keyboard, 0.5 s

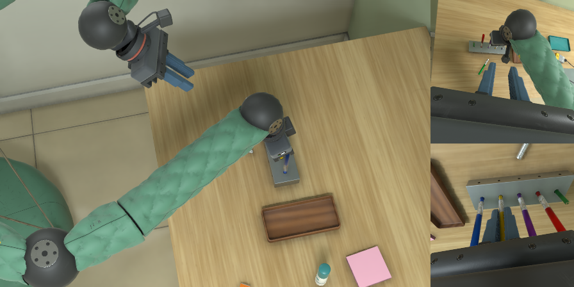R 95 1493 689, 25 97 8, -33 0 94, 9. L -105 1230 721, 68 72 -13, -2 -16 -99, 24. Camera 1576, -4 90 43, 100 4 0

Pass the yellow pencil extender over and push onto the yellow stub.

R> f1 z11
